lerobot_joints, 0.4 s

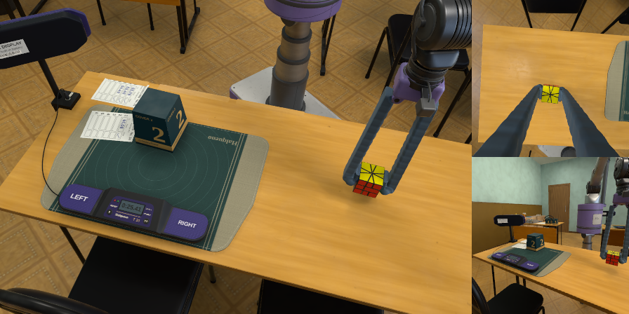R joints 32 59 85 -4 35 25, 719 -442 85, 1 -5 -100, -81 -59 2, 54. Torso joints 299. Camera 947 -1011 846, -48 36 -80, 59 81 1
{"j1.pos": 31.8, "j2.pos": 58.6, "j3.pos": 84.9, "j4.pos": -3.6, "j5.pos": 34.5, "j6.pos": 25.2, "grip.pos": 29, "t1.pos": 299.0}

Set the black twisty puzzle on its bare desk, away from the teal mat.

{"j1.pos": 31.6, "j2.pos": 59.6, "j3.pos": 84.6, "j4.pos": -2.2, "j5.pos": 33.5, "j6.pos": 24.1, "grip.pos": 27, "t1.pos": 299.1}
